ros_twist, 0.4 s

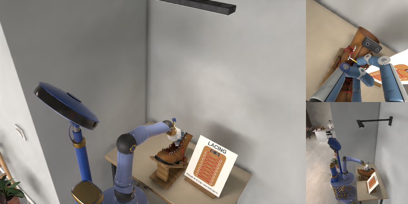R 550 -26 1038, 60 -2 -80, -1 -100 2, 13, tips 0 27 99, 8 3 133, -7 3 132. Base. Camera -517 -618 2174, 65 50 -57, 62 -79 2

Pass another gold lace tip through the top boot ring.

twist: {linear: {x: 0.003, y: 0.014, z: -0.002}, angular: {x: 0.00, y: 0.00, z: 0.00}}
gripper: {position: 0.000}
thumb: {thumb_x: 0.000, thumb_y: 0.000, thumb_z: 0.000}
index: {index_x: 0.000, index_y: 0.000, index_z: 0.000}
middle: {middle_x: 0.000, middle_y: 0.000, middle_z: 0.000}
cmd_vel: {linear: {x: 0.000, y: 0.000}, angular: {z: 0.000}}
